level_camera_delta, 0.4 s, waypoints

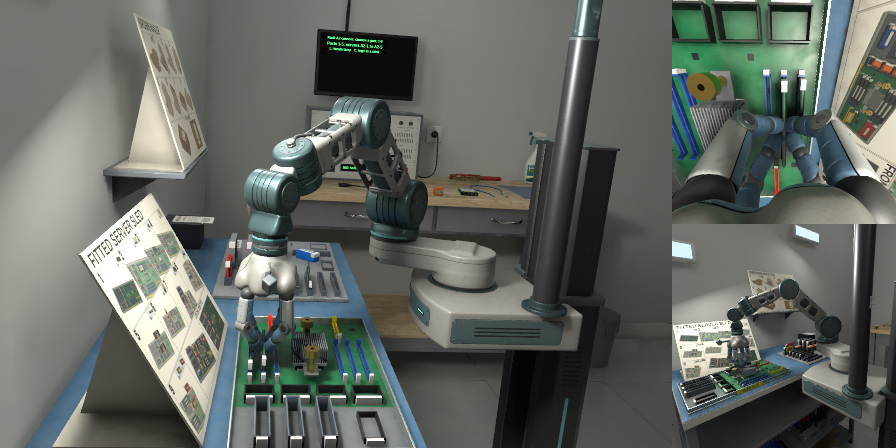R -95 437 979, -1 100 -1, -79 -1 62, 8, tips 0 -13 156, 14 0 156, 0 14 157, -14 0 156. Base. Camera 486, 1 22 97, 100 -7 0

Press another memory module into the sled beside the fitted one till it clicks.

R500499500500500500504t500498500i502500500m500502500r498500500 B500500500
